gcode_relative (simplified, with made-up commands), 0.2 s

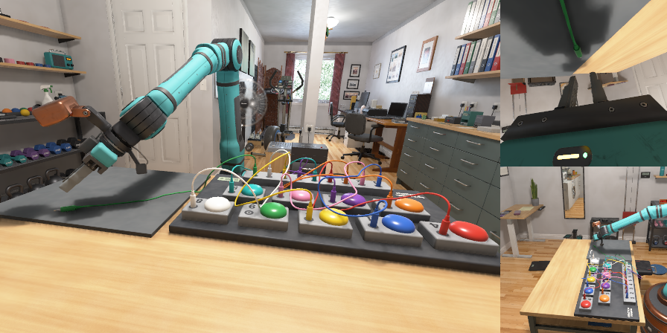R 792 -61 79, 57 -51 -64, 67 74 0, 24. Base. Camera 1115 511 289, -89 -35 -29, -38 92 3

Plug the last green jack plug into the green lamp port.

G91 G1 X0.3 Y-1.2 Z-17.7 A0.2 B-0.4 C-0.6 S24.4
